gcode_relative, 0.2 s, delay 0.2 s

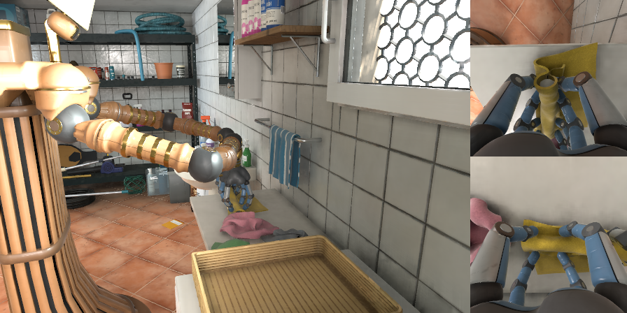R 689 -67 31, 4 0 -100, 75 66 3, 65, tips 0 -42 179, 42 0 179, 0 42 179, -42 0 179. L 701 78 28, 3 -1 -100, 76 65 2, 25, tips 0 20 176, 19 -2 175, 4 -25 177, -21 6 176. Base. Camera 264 -1393 611, 29 92 -25, 95 -31 -1

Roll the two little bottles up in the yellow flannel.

T1 G91 G1 X0.1 Y0.5 Z-1.1 A0.0 B0.0 C0.0 S65.3
T2 G91 G1 X0.0 Y0.0 Z0.0 A0.0 B0.0 C0.0 S10.4
